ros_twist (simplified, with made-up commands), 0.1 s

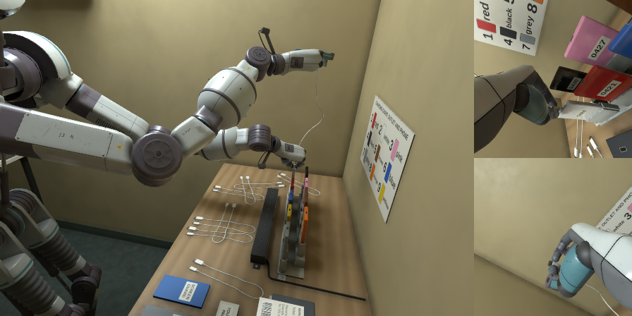R 998 176 628, 70 72 -1, 72 -70 0, 2, tips 25 42 134, 28 72 135, 9 56 78. L 967 216 183, 29 58 -76, -95 25 -17, 0, tips 21 -48 153, 24 -70 155, 9 -56 78. Base. Camera 611 -797 718, 9 89 -44, 100 -10 2

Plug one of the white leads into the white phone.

right_twist: {linear: {x: 0.000, y: 0.000, z: 0.000}, angular: {x: 0.00, y: 0.00, z: 0.00}}
right_gripper: {position: 0.000}
right_thumb: {thumb_x: 0.000, thumb_y: 0.000, thumb_z: 0.000}
right_index: {index_x: 0.000, index_y: 0.000, index_z: 0.000}
right_middle: {middle_x: 0.000, middle_y: 0.000, middle_z: 0.000}
left_twist: {linear: {x: 0.000, y: 0.000, z: 0.000}, angular: {x: 0.00, y: 0.00, z: 0.00}}
left_gripper: {position: 0.000}
left_thumb: {thumb_x: 0.000, thumb_y: 0.000, thumb_z: 0.000}
left_index: {index_x: 0.000, index_y: 0.000, index_z: 0.000}
left_middle: {middle_x: 0.000, middle_y: 0.000, middle_z: 0.000}
cmd_vel: {linear: {x: 0.000, y: 0.000}, angular: {z: 0.00}}
